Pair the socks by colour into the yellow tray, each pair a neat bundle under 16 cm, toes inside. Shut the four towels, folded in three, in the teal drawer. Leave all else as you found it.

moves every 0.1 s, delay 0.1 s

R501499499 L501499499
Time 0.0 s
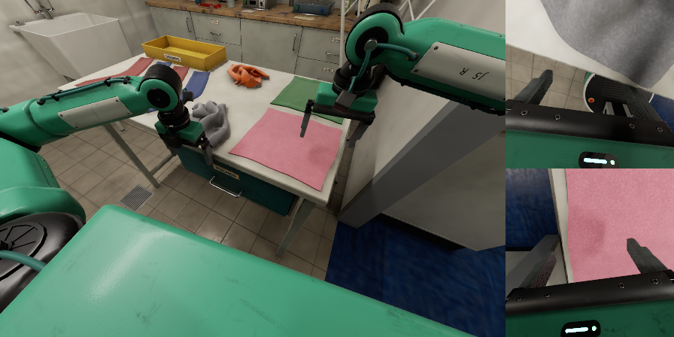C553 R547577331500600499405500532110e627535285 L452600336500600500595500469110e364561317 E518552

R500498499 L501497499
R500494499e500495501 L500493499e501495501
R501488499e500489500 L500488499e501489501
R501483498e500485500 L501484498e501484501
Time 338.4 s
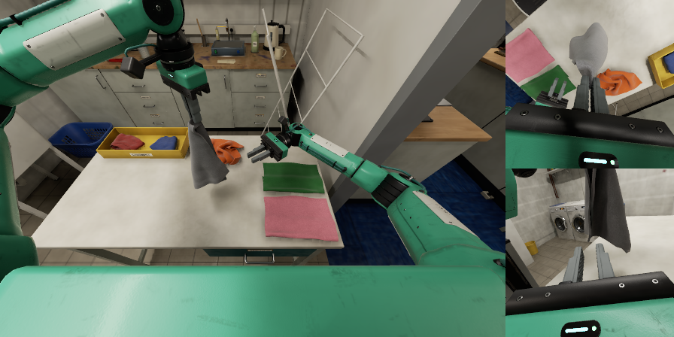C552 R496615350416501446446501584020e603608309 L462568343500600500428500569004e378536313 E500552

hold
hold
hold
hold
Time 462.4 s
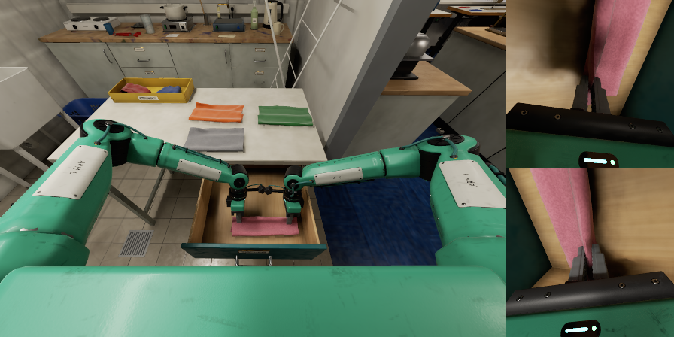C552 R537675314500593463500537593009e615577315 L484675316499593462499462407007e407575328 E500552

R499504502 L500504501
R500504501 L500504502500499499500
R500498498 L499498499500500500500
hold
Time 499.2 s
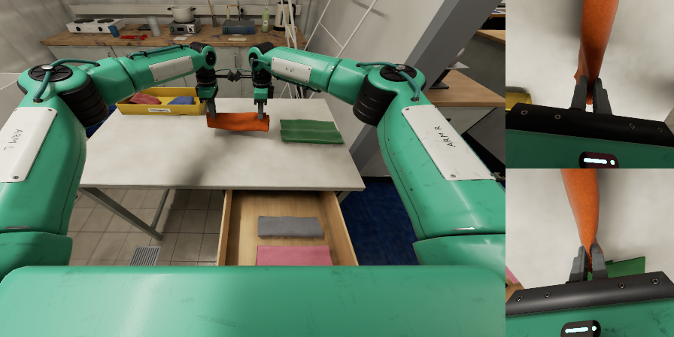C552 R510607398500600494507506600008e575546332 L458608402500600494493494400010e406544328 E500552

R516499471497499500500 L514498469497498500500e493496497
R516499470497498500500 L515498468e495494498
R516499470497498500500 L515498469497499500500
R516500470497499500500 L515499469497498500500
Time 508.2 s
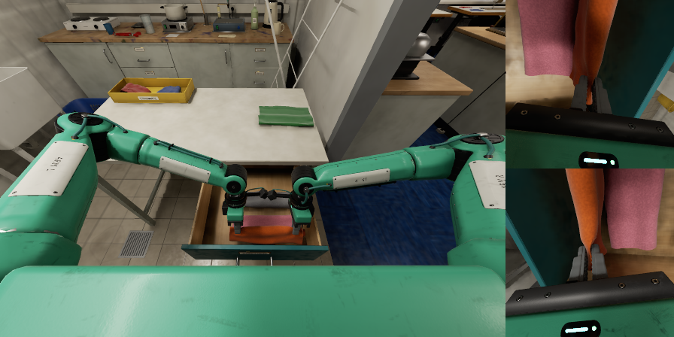C552 R537655298500593462500538593008e624572311 L485655300500593462500462407010e401569327 E500552

R500508508 L500508507
R500507508 L500507508
R500507507 L500507508
R500508508 L500507508
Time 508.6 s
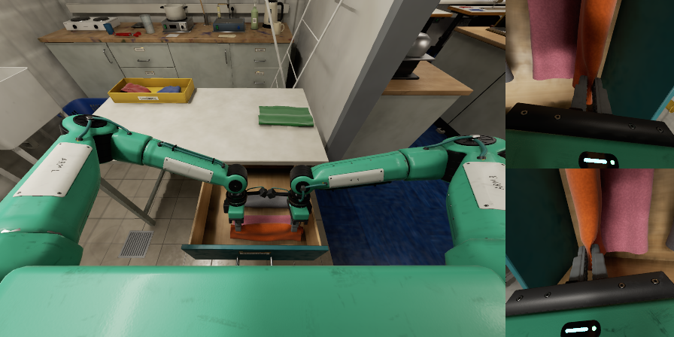C552 R537659302500593462500538593008e623574311 L485659304500593462500462407010e401571327 E500552

R499507508 L500507508
R499506508 L500507509
R500506508 L499507508
R500507509 L499507508
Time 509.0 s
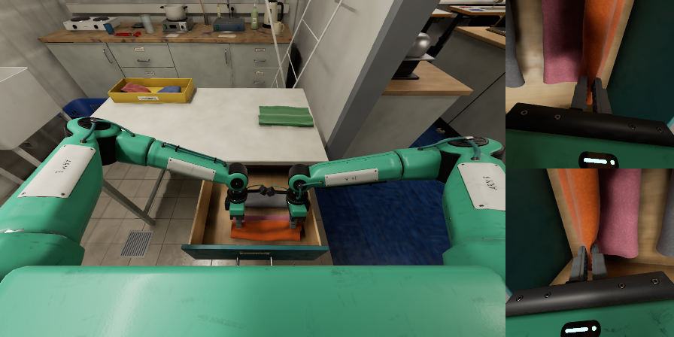C552 R537663306500593462500538593008e621575312 L485663308499593462500462407010e402573327 E500552

R499507509 L500507508
R500507508 L500506509
R500505506 L500505507
R500503504 L500503505
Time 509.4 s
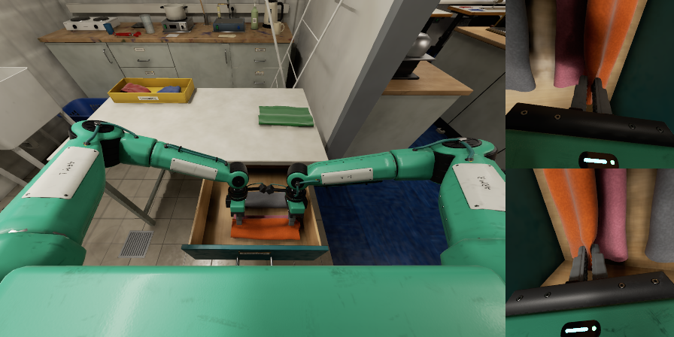C552 R537666309500593462500538593008e620577312 L485666312499593462500462407010e403575327 E500552

R499501502 L500501502
L500500500500500499500
hold
R500499499
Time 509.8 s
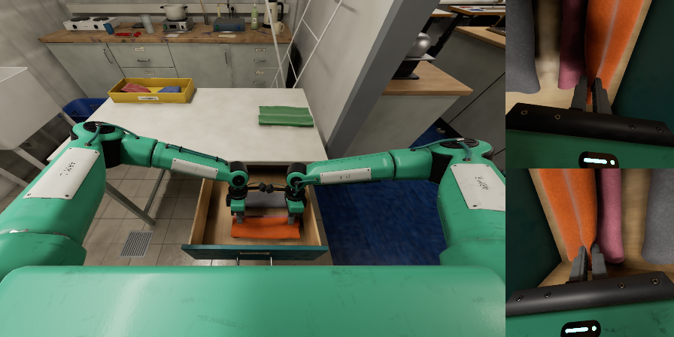C552 R537666310500593462500538593008e620577313 L486666312500593462500462407010e403575327 E500552

hold
R500500500 L499500499
R500500502 L499501500
R500501503 L500501501
R500501503 L500501502
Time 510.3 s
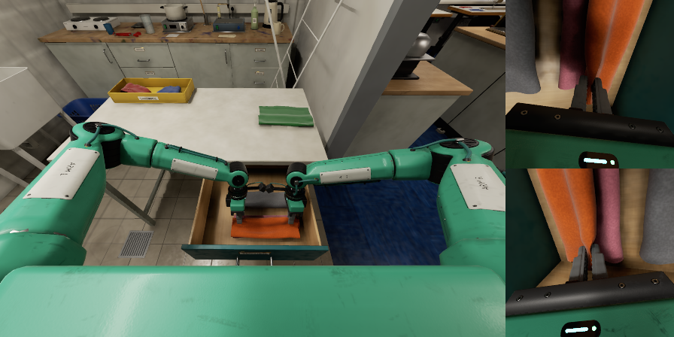C552 R537667311500593463500537593008e620577313 L485667313500593462500462407010e403576327 E500552

R500502503 L500502502
R499502504 L500502502
R499502504 L500502502
R500502503 L499503502
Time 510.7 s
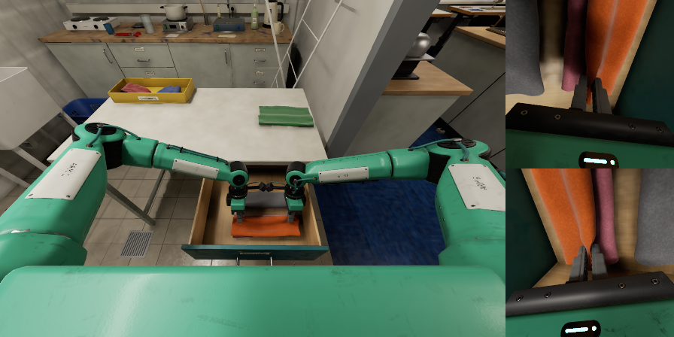C552 R537668313500593462500538593008e619578313 L486668314500593462500462407010e403576327 E500552

R500503502 L499504502
R500504502501500499500 L500504502
R500504502 L500503501
R500504501500500500500 L500503501
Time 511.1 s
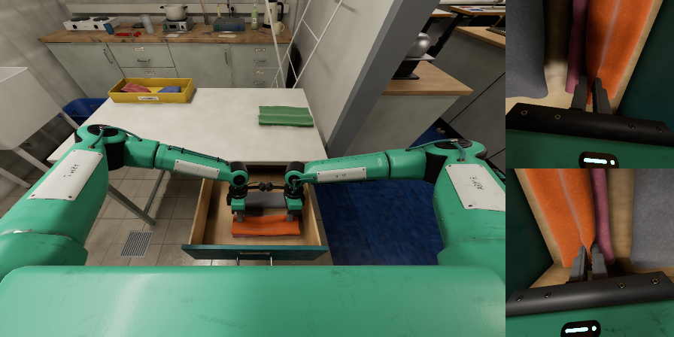C552 R537670314500593463501537593008e618579314 L485670315500593462500462407010e403578327 E500552

R500503501 L500503501
R500502501 L500502501
hold
hold
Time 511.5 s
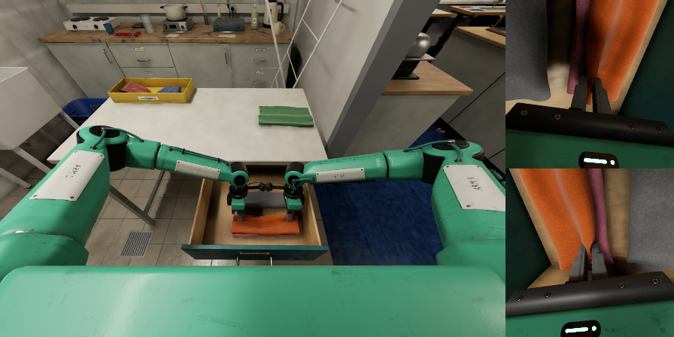C552 R537671315500593463500537593008e618579313 L485671316500593462500462407010e404578327 E500552

hold
R500497502500500500533 L500498502501501500531
R500495505 L500496505e505494503
R499496506 L500496506e503495502
R499496507 L500496507
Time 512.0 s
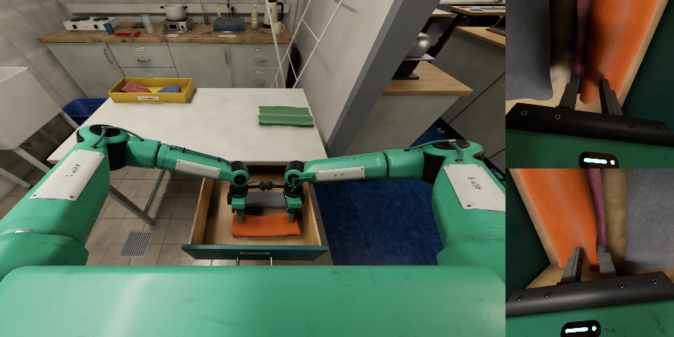C552 R537670317500593463500537593041e617579314 L486670317500593463499463407041e405577327 E500552

R499496507 L499497507
R499497507 L499497507
L500498504
hold
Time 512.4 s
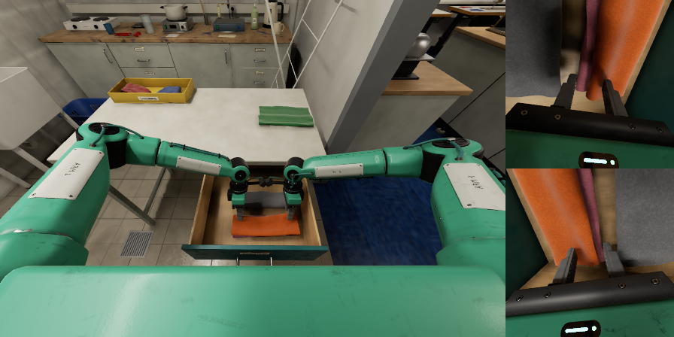C552 R537669320500593463500537593041e617578314 L485669321500593463499463407041e405576327 E500552

hold
hold
R500496501 L499496500
R500491502 L499491501500499501500
R500484502e502488502 L500484502501499501500
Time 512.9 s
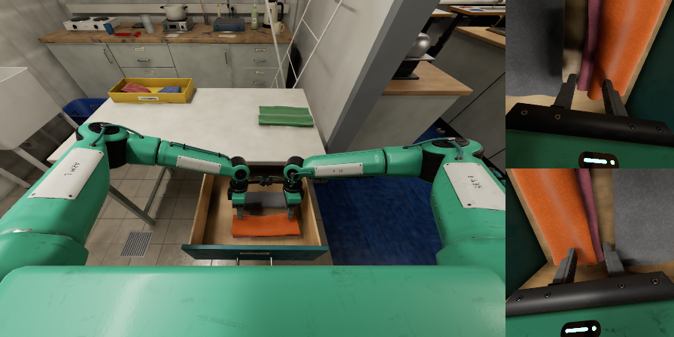C552 R537668320500593463500537593041e617577314 L485668321500593463499463407041e404575327 E500552

R500477501502500500500e504485501 L500477502502500500500
R500472501504499500500e506485499 L499472502503500500500
R500469501504500500500e507484498 L499469501504500500500
R501465502505500500500e507480498 L500465503505500500500
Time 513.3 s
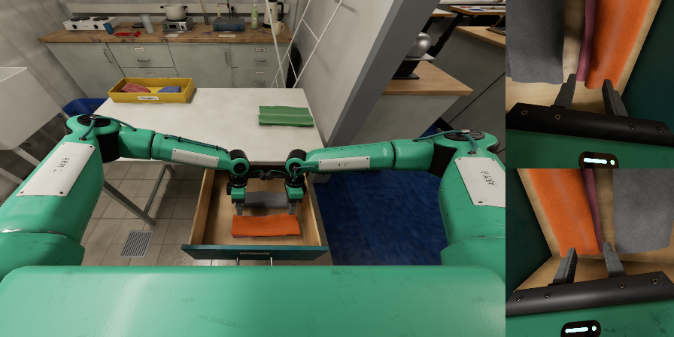C552 R537658321500594467500533594041e620570314 L486658322500594466500466406041e402567328 E500552

R501463504506500500500 L501463506506500500500
R502460508506501500500 L502460509506500500500
R503458511506501500500 L503458512506501500500
R503456513506500500500 L503457513506501500500e502469500
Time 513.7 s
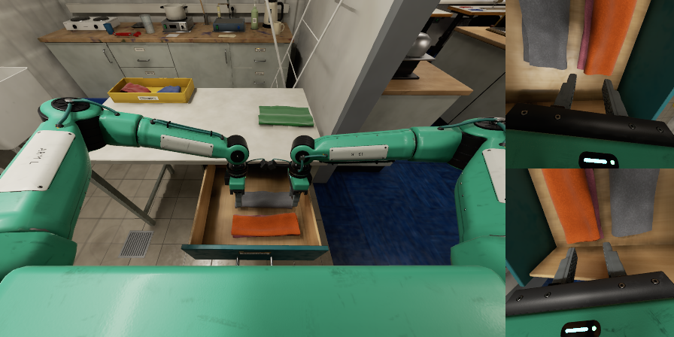C552 R538640325500597475501525597041e624560312 L486640326500597475500475403041e400556328 E500552

R503457514506500499500 L503458515506501500500
R504461517506501499500 L504460519506501500500
R505466523506501500500e502480497 L505466524506501500500
R507473530505501500500 L507474531505501500500
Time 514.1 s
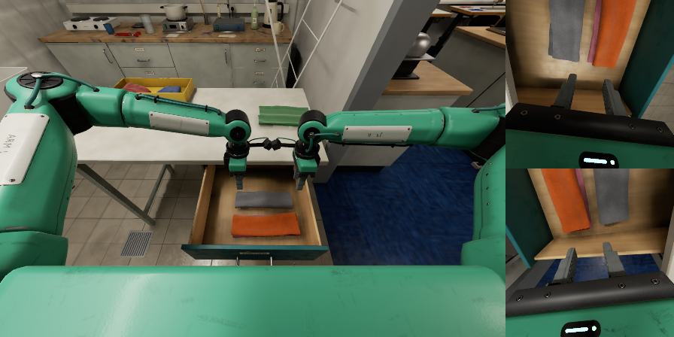C552 R540623332500599485502515599041e626550310 L488622334500599485498485401041e401544327 E500552

R509479535503502500500 L509480537504502500500
R509484539503502500500 L510484541504502500500e517493505
R509486542504501500500 L510486543504501500500e518494505
R510487542504501500500 L509487543504501500500e521497506
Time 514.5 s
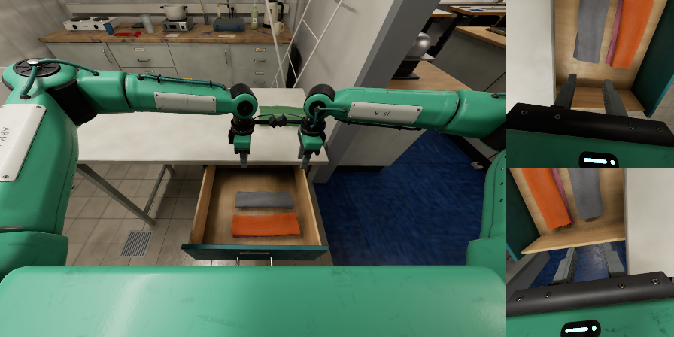C552 R544614349499600490504510599041e625547310 L492614352499600491496491401041e408541329 E500552

R510487541504502499500 L510487544504502499500e522499506
R509489541504502499500 L510489544503502499500e524501506
R509492542503501500500 L510493544503501500500e528505507
R510497543502501500500 L510497544e531507507
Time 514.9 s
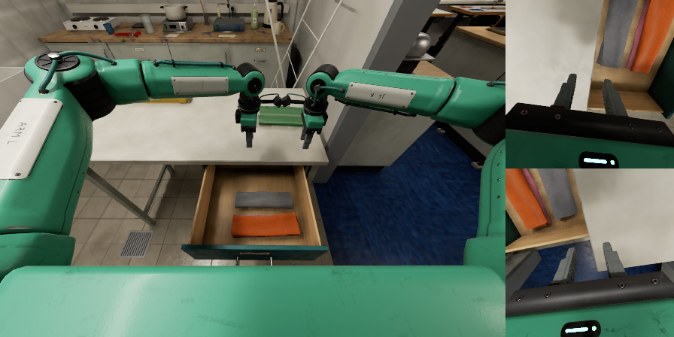C552 R549609368500600495506505600041e621545314 L497609372499600495493495400041e418541332 E500552

R510500542 L510501544e534510506
R510503542 L511504543e539512505
R510504542 L511504543
R509504540 L510504542
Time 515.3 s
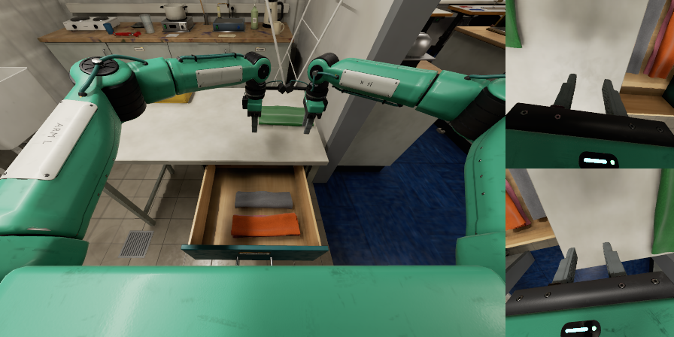C552 R554610388499600496507504600041e612547319 L502610392499600495493495400041e435545334 E500552

R509504538 L510505541
R507503532 L508504534
R505503524 L506503524502500500500
R502501512 L503502512
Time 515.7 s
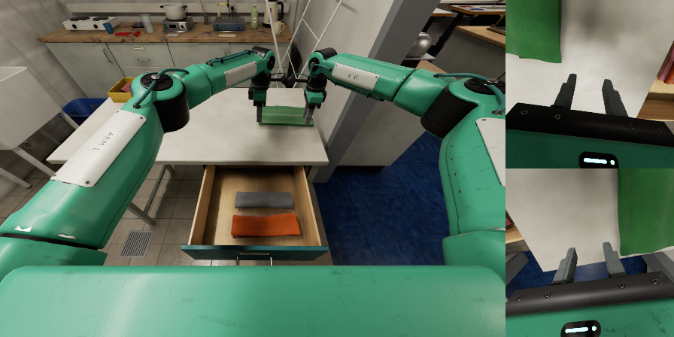C552 R558612403499600496507504600041e602550324 L506612408499600495493495400041e459553331 E500552

R500499503 L500500502
hold
hold
hold
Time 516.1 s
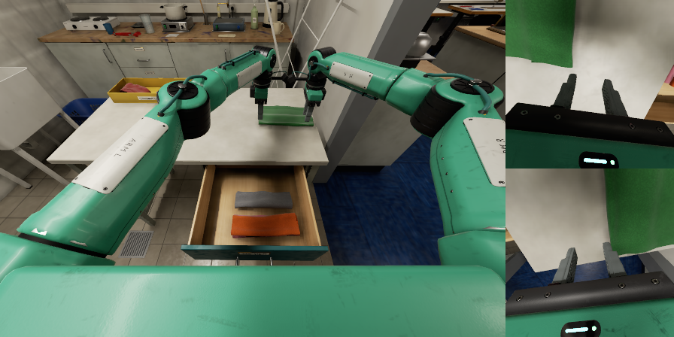C552 R558612406500600496507504600041e601550325 L507612411499600496493496400041e463554331 E500552

hold
B502499500
B509498500
B520495501
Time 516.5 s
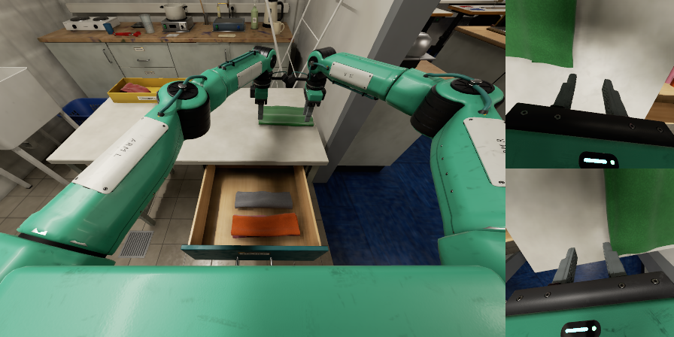C552 R558612406500600497507503600041e602550326 L507612411499600497493497400041e463554332 E500552

B530492502
B537491502
B541490502
B540490502
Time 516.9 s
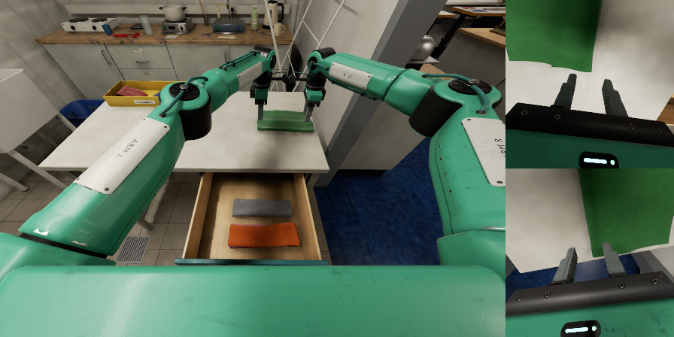C552 R558613406500600496507504600041e602550327 L507613411499600496493496400041e464554333 E500552

B536491502
R499497496500500500500 B529493501
B519495501
B508498501
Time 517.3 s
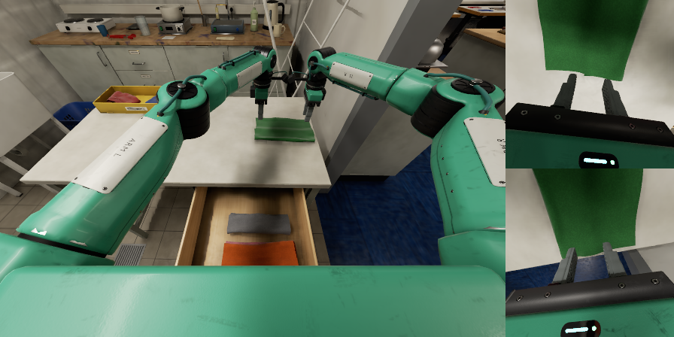C552 R558613405499600496507504600041e602550324 L507613411499600496493496400041e462553330 E500552

hold
hold
hold
hold
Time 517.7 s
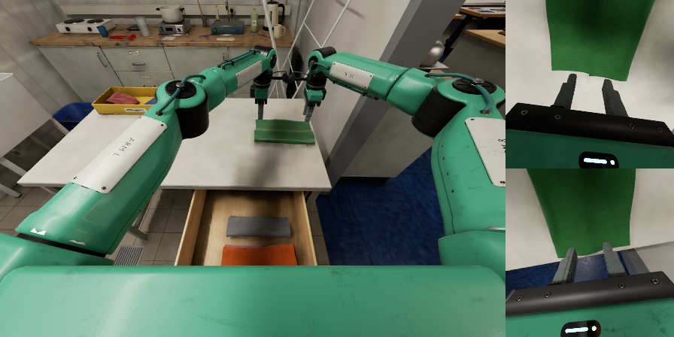C552 R558612406500600497507503600041e602550325 L507612411499600497493497400041e462554331 E500552

hold
hold
hold
hold
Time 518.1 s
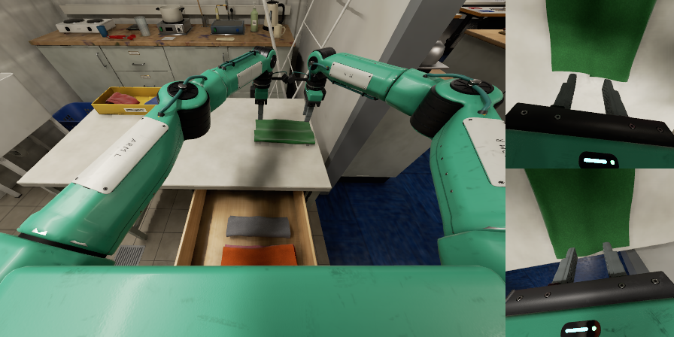C552 R558613406499600496507504600041e601550325 L507612411499600497493496400041e462554330 E500552

hold
R501504498500500500529 L499504497500500500520
R502509497500501500500 L500509496500501500500
R504514496 L501514495500502499500
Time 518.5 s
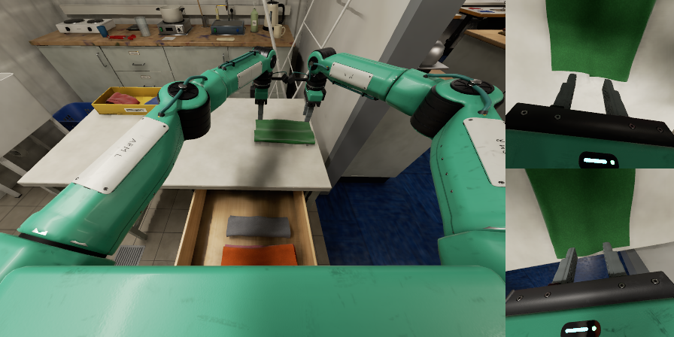C552 R559614405499600496507504600053e602551325 L507614411499600496493496400060e464555330 E500552

R504517496500501500500 L501518496
R504519496500502499500 L501519496500502499500
R504518496 L502519496
R502516497501501500500 L500516496
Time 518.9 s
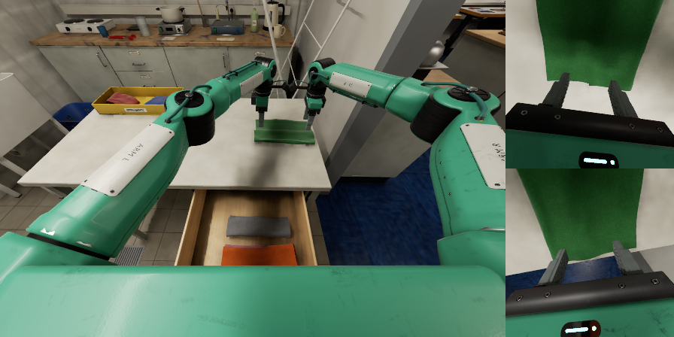C552 R561622404500600496510504599070e604555324 L508622411500600496490496401061e466560329 E500552

R500514498 L499514495
R499510499 L497510497
R498507499 L497507496
R499503499 L499503495
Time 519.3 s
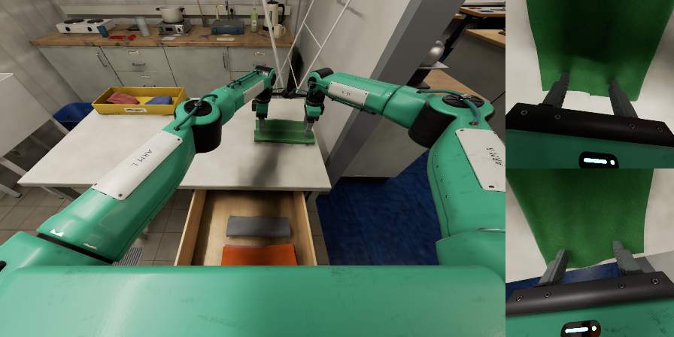C552 R561628404500600497510503599070e604558324 L509628411500600496490496401061e469564328 E500552

R499500499
hold
hold
hold
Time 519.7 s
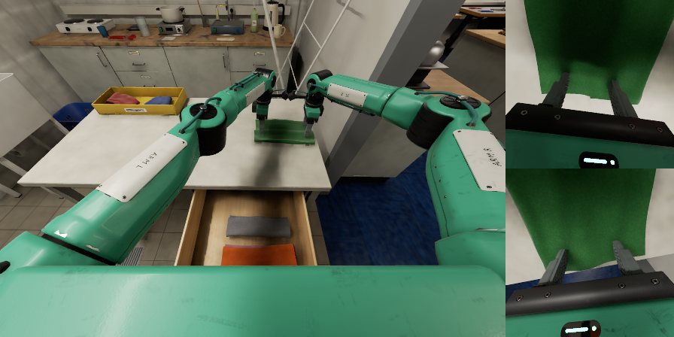C552 R561629404500600497510503599070e604558324 L509629411500600496490496401061e471564328 E500552

hold
hold
hold
R498498499
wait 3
L497499495
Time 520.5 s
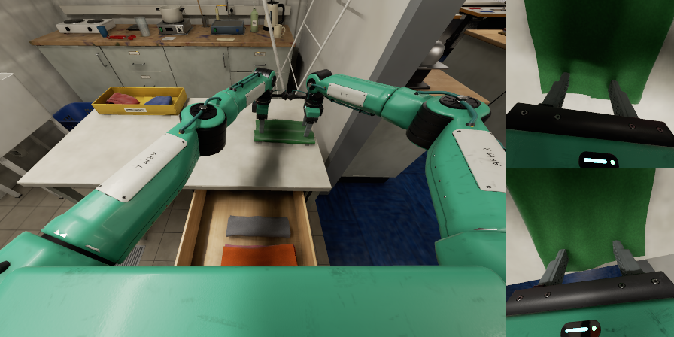C552 R561629404500600497510503599070e604558324 L509629411500600496490496401061e471564328 E500552

R499501498 L497501495
R499502498 L497502495
R500503499 L498503495
R500502499 L498502495
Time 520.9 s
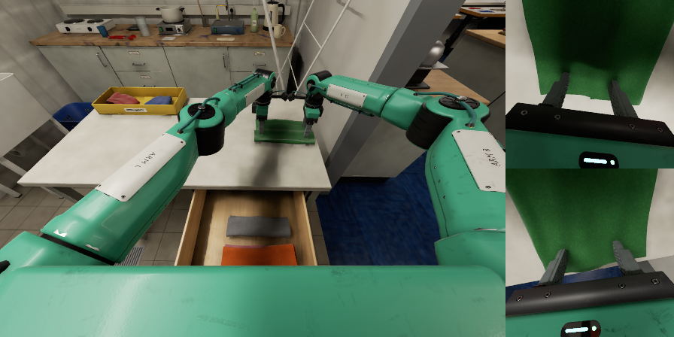C552 R561630404500600497510503599070e604558324 L508630411500600496490496401061e470565328 E500552

R499502498 L498502495
R499502499 L497503495
R499503499 L498503495
R499503499
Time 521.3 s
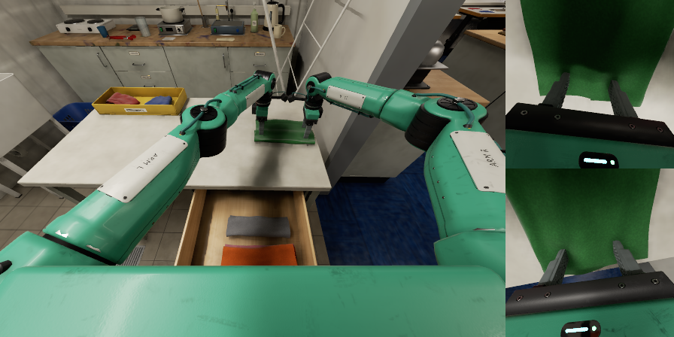C552 R561631404500600497510503599070e604559324 L509631411500600496490496401061e471566328 E500552

hold
R499502499 L498503496
hold
hold
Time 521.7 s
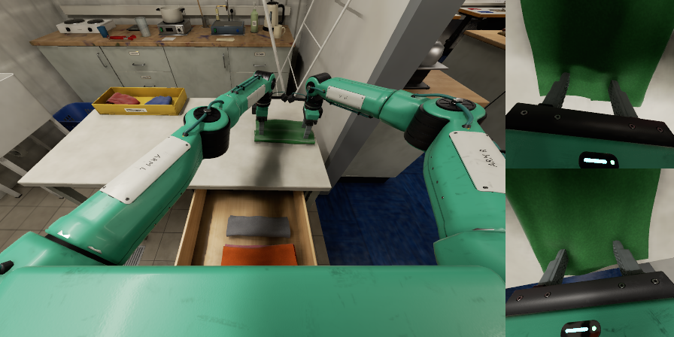C552 R561632404500600497510503599070e603559325 L509631411500600497490497401061e473566327 E500552

hold
R499502499500500500490 L498503495500500500490
R499502499500500500490 L498503496500500500490
R499503499500500500490 L498503496500500500490
R499503499500500500490 L498503496500500500490
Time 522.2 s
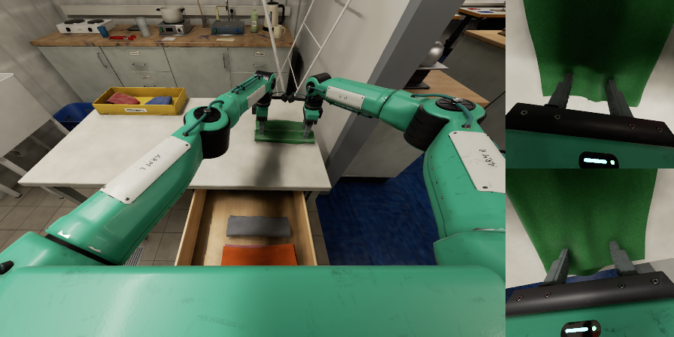C552 R561632404500600497510503599059e603559325 L509631411500600497490497401051e473566327 E500552

R499503499500500500490 L497503496500500500490
R499503499500500500490 L497503497500500500490
R499502499500500500490 L498503497500500500490
R500503500500500500490 L498503497501500500490
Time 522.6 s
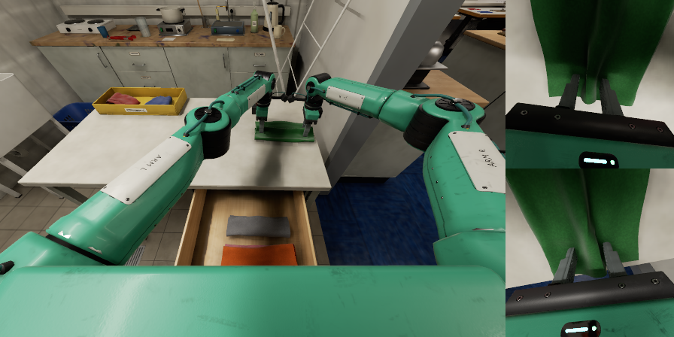C552 R561632404499600496510504599040e603559325 L509631411500600496490496401030e474566327 E500552

R500503500500500500490 L498503497501500500490
R499503499501500499490 L497503497500500500490
R499503499501500499490 L497503497500500500490
R500503499500500500490 L498504497500500500493
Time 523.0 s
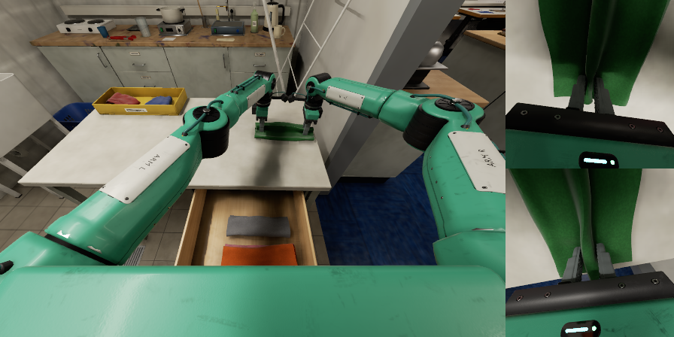C552 R561632404500600497510503599021e603559325 L509631411500600496490496401013e473566327 E500552

R500503500500500500490 L498503497500500500494
R500503500500500500493 L498504496500500500495
R500503500500500500493 L498504497500500500495
R500503500500500500495
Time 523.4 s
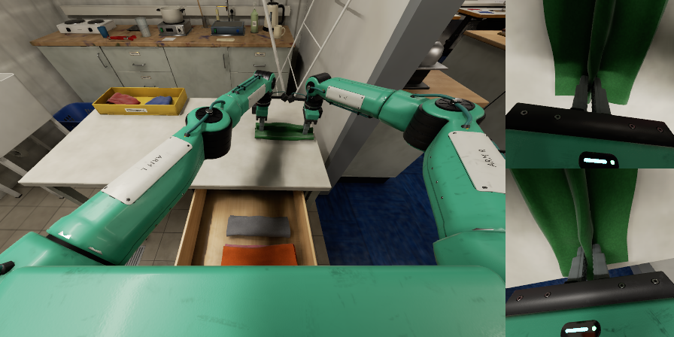C552 R561631405499600496510504599010e603560325 L509631411500600496490496401007e474566327 E500552

R499503499500500499495 L498504497
R500503499500500499495
hold
L498503497
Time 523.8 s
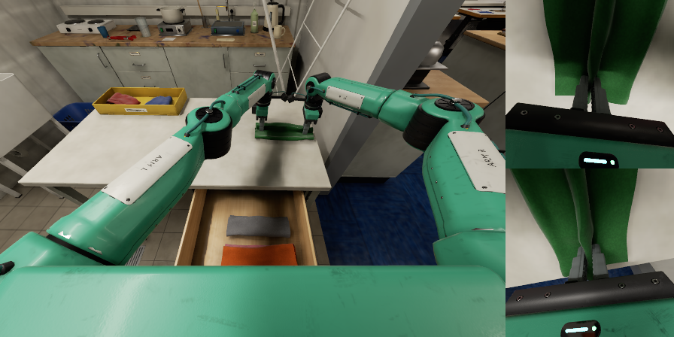C552 R561631404500600496510504599009e603559325 L509630411500600496490496401007e474566327 E500552

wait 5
L498503497
hold
hold
R500500499 L498500497e483498506
R499496499 L498496496e478496508
R499490498 L495491495e482495506
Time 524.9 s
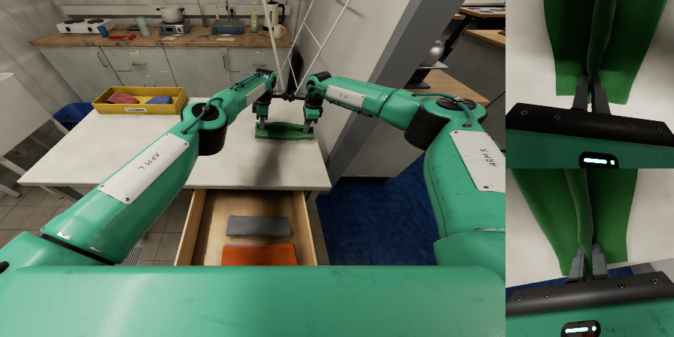C552 R561630404500600496510504599009e603558324 L508629411499600496490496401007e468563329 E500552

R499485497 L497486494
R499483496 L497484493
R498482495501500500500 L497483492
R498482494 L496483492501500500500
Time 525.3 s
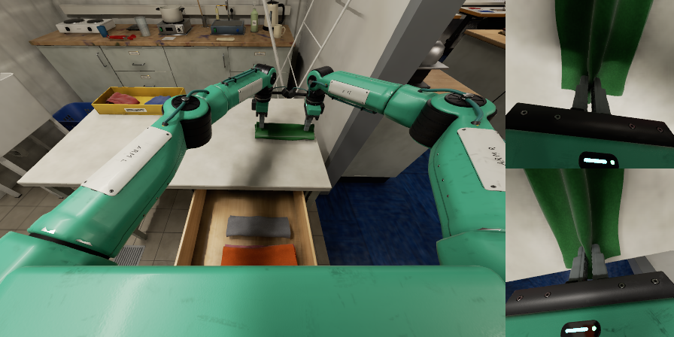C552 R561624403500600497510503599008e605555323 L508624409500600497490496401007e459560331 E500552

R497481493502499500500 L496483491502500500500
R496481491503499500500 L496481489503499499500
R496480490503499500500 L495480487503499499500
R496480489502499500500 L495480486502499500500
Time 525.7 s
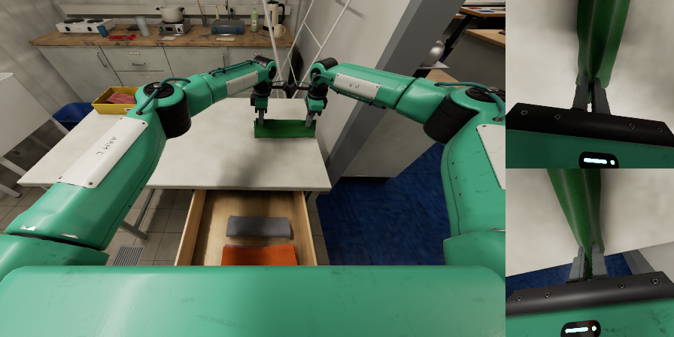C552 R559616400500600501509499600008e610551321 L507616405500600501491501400007e446554334 E500552

R496481489502499499500 L495481486502499500500e482486500
R494482488503499499500 L494483486503499500500
R492484487503499500500 L491484485503499500500
R489487485504498500500 L488487483503498499500
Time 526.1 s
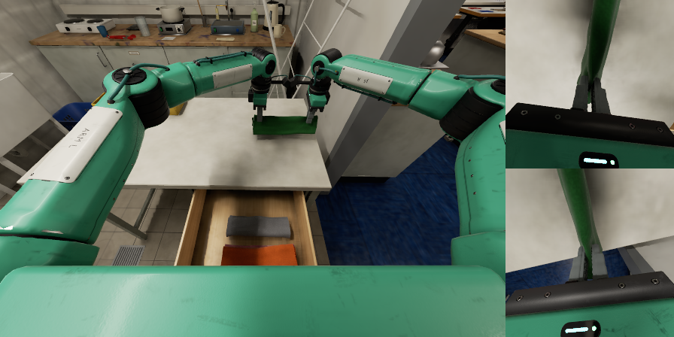C552 R557608395500600505507495600008e614547318 L504608399500600505493505400007e436547334 E500552

R486491482505498500500 L485491481504498499500
R483495480506498500500 L482495478506498500500
R480497479506498500500 L480497476506498500500
R479498477506498499500 L478499476506498500500e466492493
